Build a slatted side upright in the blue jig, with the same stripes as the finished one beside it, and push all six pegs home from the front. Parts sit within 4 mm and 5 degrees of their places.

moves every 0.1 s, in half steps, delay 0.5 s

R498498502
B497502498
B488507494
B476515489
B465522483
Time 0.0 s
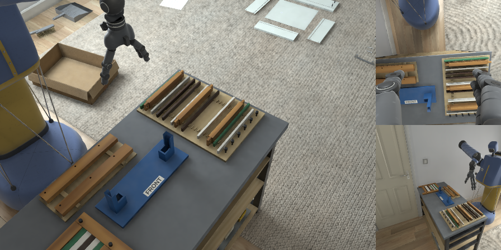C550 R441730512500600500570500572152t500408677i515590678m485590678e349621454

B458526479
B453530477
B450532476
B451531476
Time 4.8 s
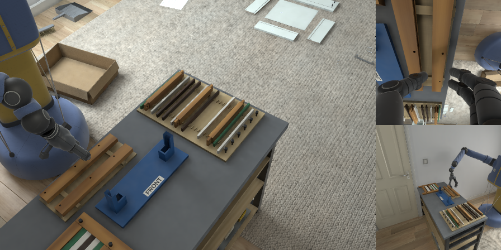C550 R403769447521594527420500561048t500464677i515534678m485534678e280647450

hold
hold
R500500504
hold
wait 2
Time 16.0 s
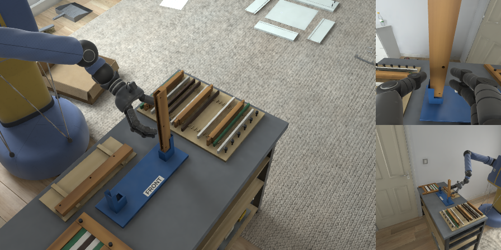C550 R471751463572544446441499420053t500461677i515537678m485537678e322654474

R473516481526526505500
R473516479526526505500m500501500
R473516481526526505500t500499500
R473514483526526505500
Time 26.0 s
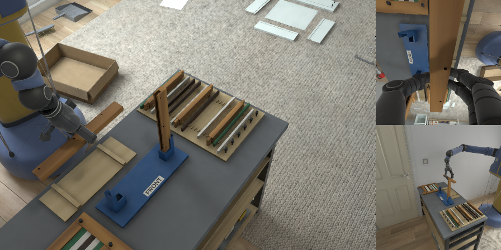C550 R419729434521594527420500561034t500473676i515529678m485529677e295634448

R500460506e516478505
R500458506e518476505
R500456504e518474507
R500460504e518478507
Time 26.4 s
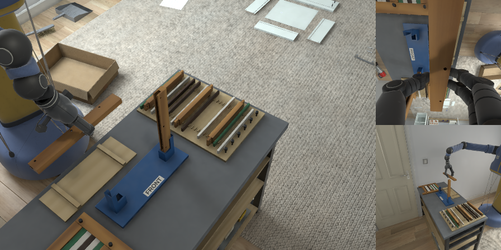C550 R419720434521594527420500561034t500473676i515529677m485529677e295624448

R500464506e516482505
R500460506e516480505
R498458504e518478505
R498458504e518476507
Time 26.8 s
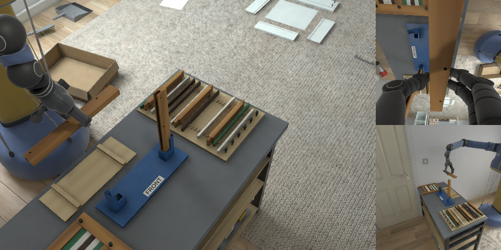C550 R419710434521594527420500561034t500473676i515529677m485529677e295615448

R500464506e518480507
R500464506e518482507
R500468506e518484505
R500462506e518480505
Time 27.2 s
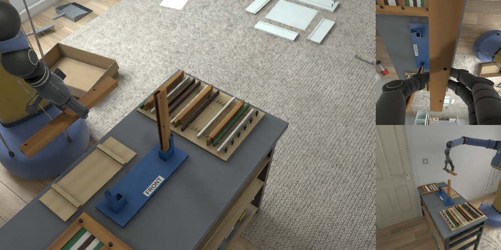C550 R419701434521594527420500561034t500473676i515529677m485529677e295606448

R500458506e518476507
R498462504e518480507
R498466504e518484507
R500468506e518486507
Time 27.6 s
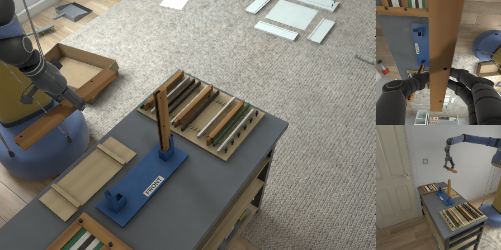C550 R419692434521594527420500561034t500473676i515529677m485529677e295597448

R500470506e520490507
R500476506e520492505
R500482506e520494505
R500490506e518504505
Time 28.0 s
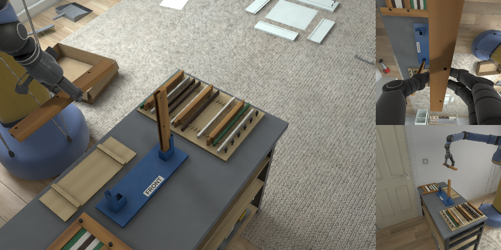C550 R418684434521594527420500561034t500473676i515529677m485529677e295588448

hold
hold
hold
hold
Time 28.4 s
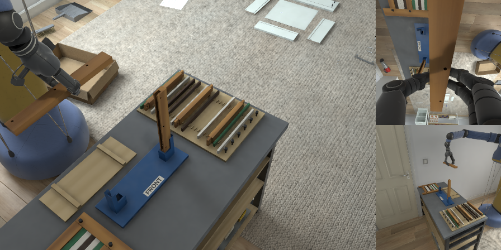C550 R419677434521594527420500561034t500473676i515529677m485529677e295581447

hold
hold
B502502499
B506505499
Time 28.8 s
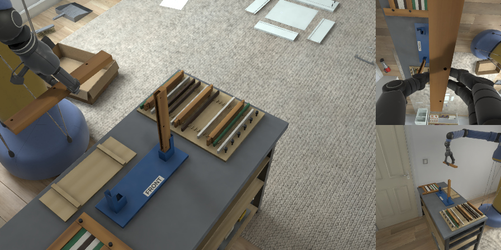C550 R419677434521594527420500561034t500473676i515529677m485529677e295580447

B511509499
B516513499
B521518498
B525521498
B529523498
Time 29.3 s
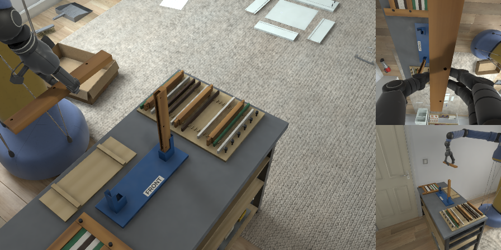C550 R419676434521594527420500561034t500473676i515529677m485529677e295579447

B532525498
B534527498
B536529498
B539530498
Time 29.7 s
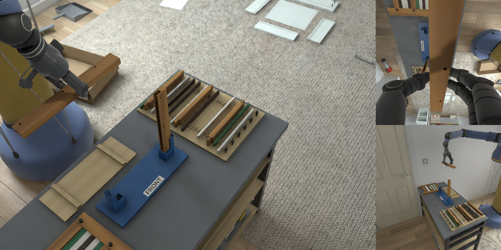C550 R426677431521594527421500561034t500473676i515529677m485529677e304579446

B540531497
Rt500522492m500482494 B540532497
B539532497
B537531498
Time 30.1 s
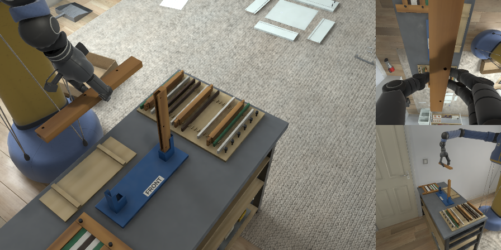C550 R443676426522594527421501562034t500473676i515529677m485529677e319579441

B534530498
R504508504500502502500 B530529497
B527527498
B525523500
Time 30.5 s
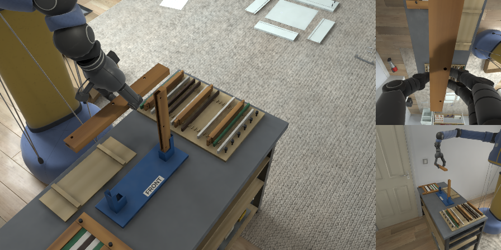C550 R462677419522594527422500562034t500473676i515529677m485529677e339579435

R530514503 B521518500
R514508495 B518513499
B514508498
B509504498
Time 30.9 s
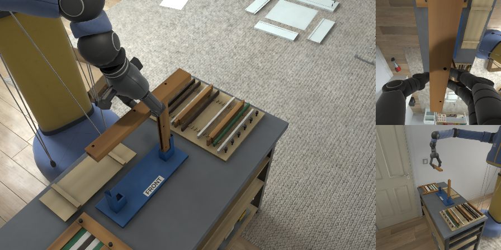C550 R475675411523594527423501564034t500472676i515529677m485528677e359580430

B503502498
B500504499
B498512499
B496522497
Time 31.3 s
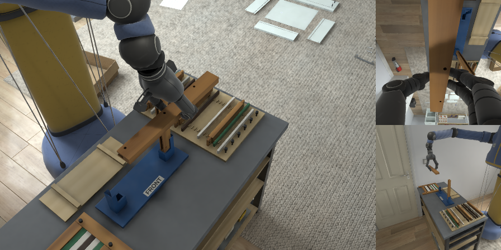C550 R494677411521594526423499564034t500472676i515529677m485528677e379581431

B494531496
B493538496
B492545495
B491551494
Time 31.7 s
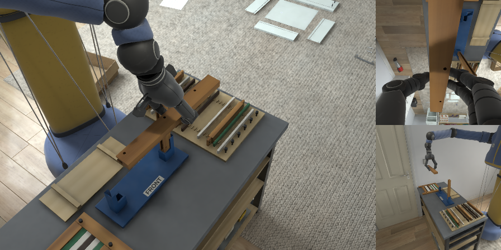C550 R493676408522594526423500564034t500472676i515529677m485528677e380581430

B490557493
B490561493
B489564493
B489567491
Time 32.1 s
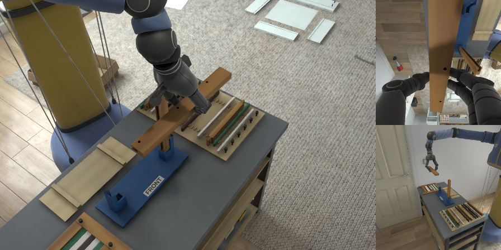C550 R502677417522594526424500565034t500472676i515529677m485528677e390581440

B495578482
B495574485
B488565494
B483562499
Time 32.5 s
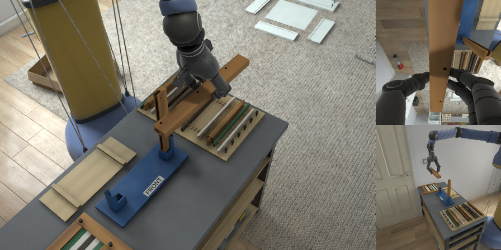C550 R516676431523594526425500566034t500472676i515529677m485528677e404581456

R502542506 B480572482
R493540460 B491573471
B494556489
R500536458 B494541497
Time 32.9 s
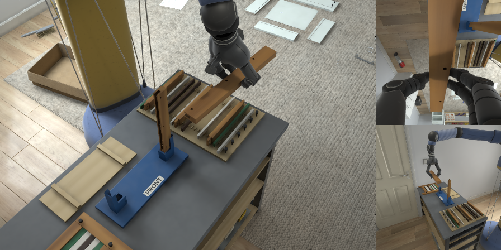C550 R534677442524594524428501570034t500472676i515529677m485528677e409578470

B494530498
B494520499
B495513500
B497505501
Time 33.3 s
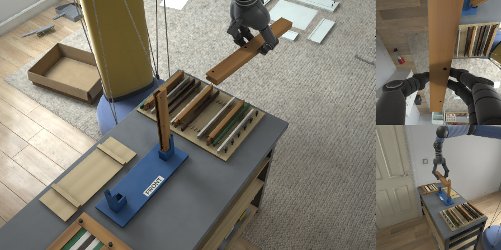C550 R549672468524594523428502570034t500472676i515529677m485528677e428581489

B500504500
B504513499
B507526496
R514504507 B510537494
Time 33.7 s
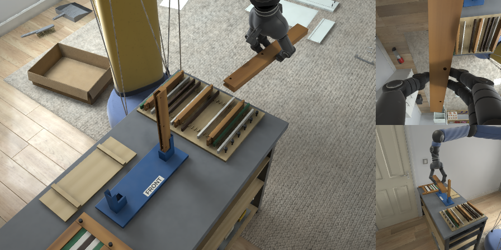C550 R560678469524594525429499571034t500472676i515529677m485528677e438582498

B513546493
B515553492
B517558491
B517559491
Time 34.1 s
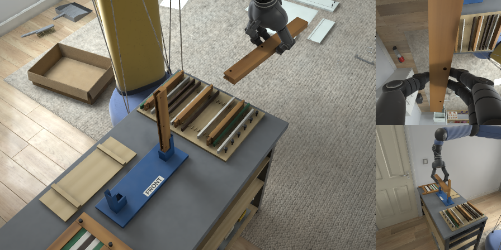C550 R561676472525594524429500571034t500472676i515529677m485528677e443582501

B517560491
B516557492
B514551493
B512544494
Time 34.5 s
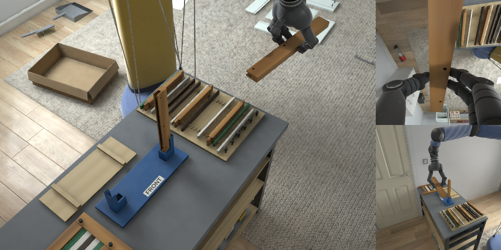C550 R579677475525594524431500572034t500472676i515529677m485528677e460582506

B510534495
B507523496
B503511498
hold
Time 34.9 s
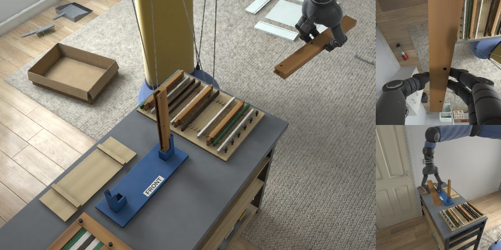C550 R599677477525594523433500574034t500472676i515529677m485528677e480582511

hold
hold
hold
hold
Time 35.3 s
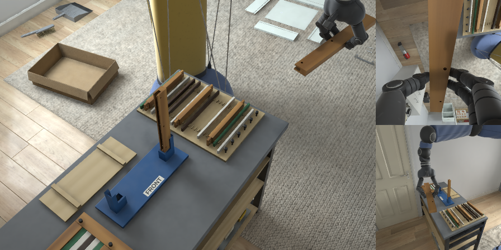C550 R612677479525594522434500575034t500472676i515529677m485528677e493582514

hold
hold
hold
hold
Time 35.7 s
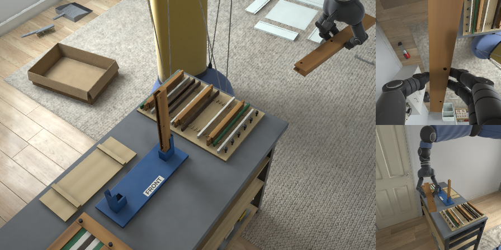C550 R611676478526594523434500575034t500472676i515529677m485528677e493582514

hold
B502502498
B506506495
B511512490
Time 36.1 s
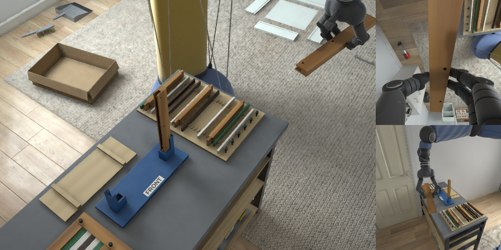C550 R612677479526594523434500575034t500472676i515529677m485528677e494582515

B516518484
B521523480
B526527476
B530531471
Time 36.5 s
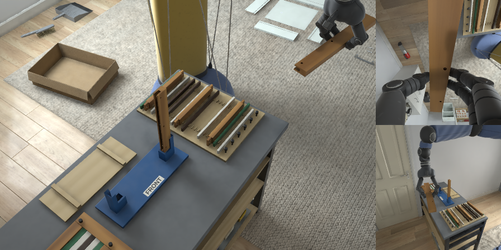C550 R611676478526594522434500575034t500472676i515529677m485528677e494582514

B533535468
B537538466
B540540464
B541542462
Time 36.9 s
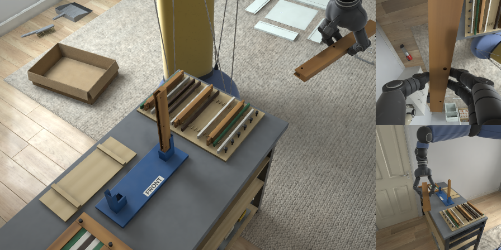C550 R612677470527594521438500578034t500472676i515529677m485528677e497582512

B542544460
B542543461
B542542462
B541542462
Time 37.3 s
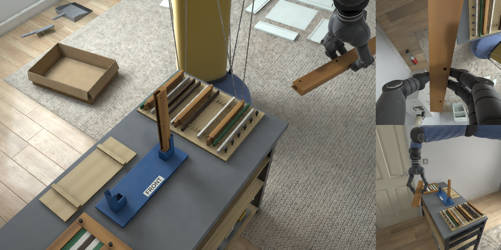C550 R610677453529594518446500584034t500472676i515529677m485528677e499582506

B538540464
B536538466
B533534469
B529530473
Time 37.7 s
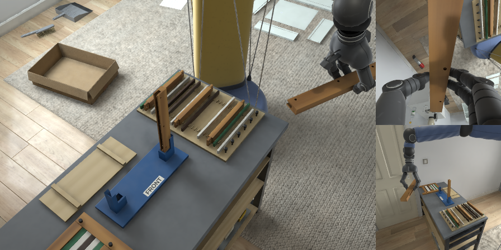C550 R606677432531594515456500590034t500472676i515529677m485528677e502582498

B525526476
B521521480
B515516486
B510511491
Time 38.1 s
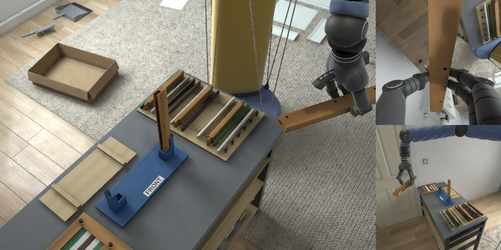C550 R599677413532594511467500594034t500472676i515529677m485528677e503582491

B505505495
hold
hold
hold
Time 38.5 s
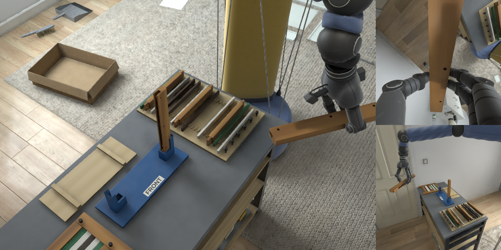C550 R594677401533594509474500597034t500472676i515529677m485528677e503582486

hold
hold
hold
hold
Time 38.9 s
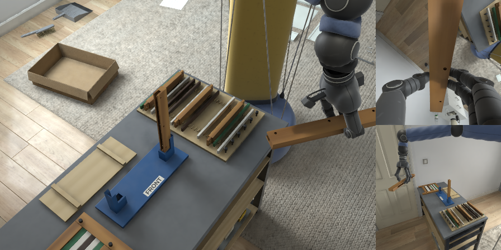C550 R593677399533594508476500597034t500472676i515529677m485528677e503582484

hold
hold
B501503498
B503509494
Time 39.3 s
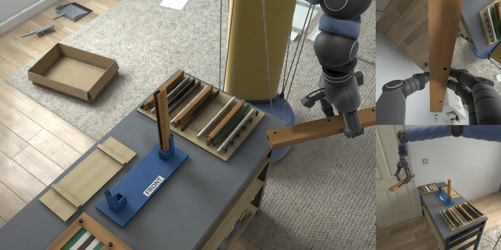C550 R593677399533594508476500597034t500472676i515529677m485528677e504582484

B507516489
B510523483
B513531478
B515538474
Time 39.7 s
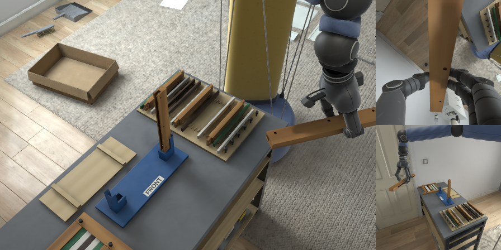C550 R592677399533594508476500597034t500472676i515529677m485528677e504582484

B518543470
B521548466
B523554462
B525558459
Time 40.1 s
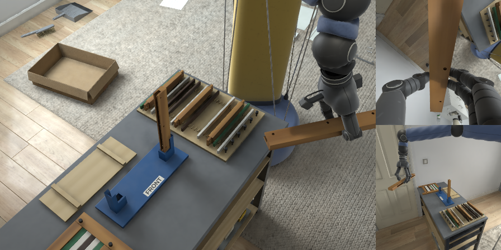C550 R591676396533594507479500598034t500472676i515529677m485528677e506582484

B526559457
B527561456
B528564456
B527563456
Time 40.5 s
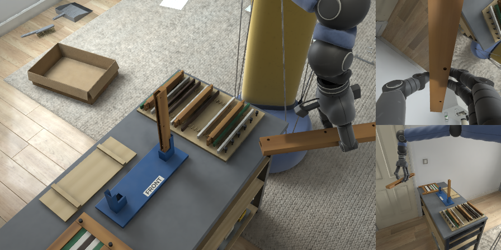C550 R588676388534594504488500599034t500472676i515529677m485528677e511582484

B527561456
B527560457
B526559459
B523555461
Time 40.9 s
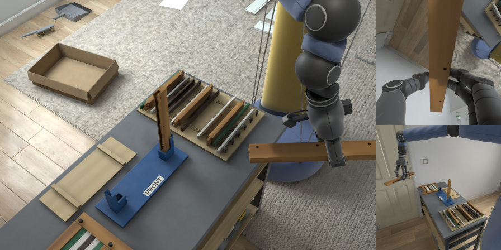C550 R580677377534594500501500600034t500472676i515529677m485528677e517582482

R506500502 B521550464
B519544469
B517538473
B514533477
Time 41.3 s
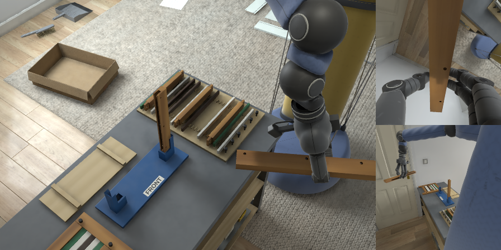C550 R572676367534594495515500599034t500472676i515529677m485528677e523582480

B511526482
B507519487
B504511492
hold
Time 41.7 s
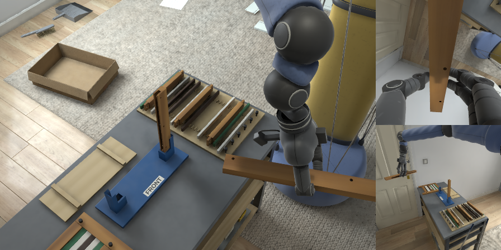C550 R564677359533594491526500597034t500472676i515529677m485528677e528582478

hold
hold
hold
hold
